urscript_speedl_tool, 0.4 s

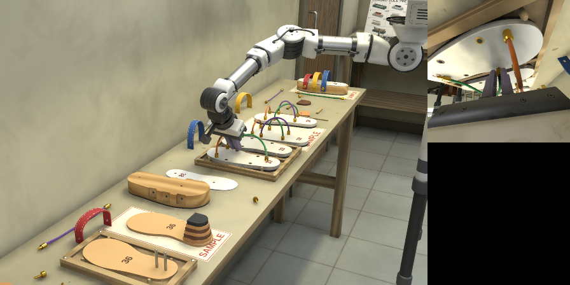R 70 606 1493, 31 82 47, -83 -1 56, 11. Base. Camera 659, 0 37 93, 100 0 0

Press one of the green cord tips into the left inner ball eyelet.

speedl(in_tool([0.008, 0.000, 0.011, 0.00, 0.00, 0.00]), a=5)
rq_move(255)
set_base([0.000, 0.000, 0.000])
